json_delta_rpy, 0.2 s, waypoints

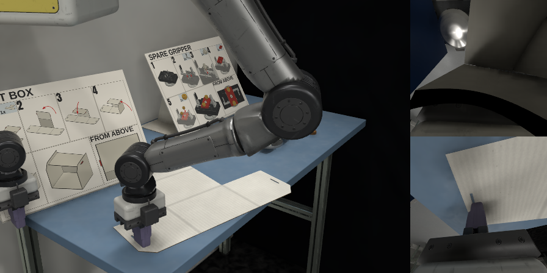R 82 -167 14, 0 0 -100, 77 -64 0, 0. L 95 137 9, 1 2 -100, 80 -59 0, 0. Base. Camera -692 -475 584, 90 20 -38, 21 -98 0

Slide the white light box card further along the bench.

{"right": {"position": {"x": -0.7, "y": -14.8, "z": -19.0}, "rotation": {"roll": -3.1, "pitch": 0.0, "yaw": 0.3}}, "left": {"position": {"x": 3.7, "y": 23.5, "z": -2.0}, "rotation": {"roll": 2.6, "pitch": 0.0, "yaw": 0.5}}}
